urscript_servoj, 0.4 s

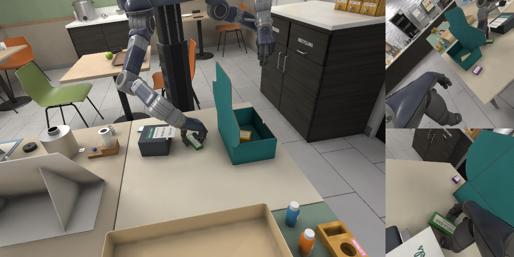R joints 38 52 -58 52 80 -86 -89, 535 -218 795, 0 1 -100, -1 100 1, 45, tips 16 15 124, 24 75 125, 6 75 125, -10 40 66, -22 39 60. L joints 73 67 -71 121 72 -80 9, 422 220 1000, 0 0 -100, -87 50 0, 70, tips 15 -4 125, 24 -89 126, 6 -89 125, -10 -40 66, -21 -40 59. Torso joints 571. Base. Camera 1210 -513 1363, -76 33 -57, 46 88 -11
servoj([0.6707, 0.9161, -1.0194, 0.9076, 1.4007, -1.5002, -1.5576]) # right
rq_move(134) # right
set_thumb([0.016, 0.015, 0.124]) # right
set_index([0.024, 0.075, 0.125]) # right
set_middle([0.006, 0.075, 0.125]) # right
set_ring([-0.010, 0.040, 0.066]) # right
set_little([-0.022, 0.039, 0.060]) # right
servoj([1.2800, 1.1667, -1.2454, 2.1033, 1.2499, -1.4016, 0.1652]) # left
rq_move(69) # left
set_thumb([0.015, -0.004, 0.125]) # left
set_index([0.024, -0.089, 0.126]) # left
set_middle([0.006, -0.089, 0.125]) # left
set_ring([-0.010, -0.040, 0.066]) # left
set_little([-0.021, -0.040, 0.059]) # left
set_torso([0.571])
set_base([0.000, 0.000, 0.0000])

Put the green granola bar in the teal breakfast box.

servoj([0.6682, 0.9130, -1.0176, 0.8981, 1.4057, -1.4986, -1.5669]) # right
rq_move(159) # right
set_thumb([0.015, 0.015, 0.124]) # right
set_index([0.024, 0.067, 0.125]) # right
set_middle([0.007, 0.067, 0.125]) # right
set_little([-0.021, 0.039, 0.059]) # right
servoj([1.2785, 1.1678, -1.2447, 2.1016, 1.2505, -1.4018, 0.1653]) # left
set_index([0.024, -0.090, 0.126]) # left
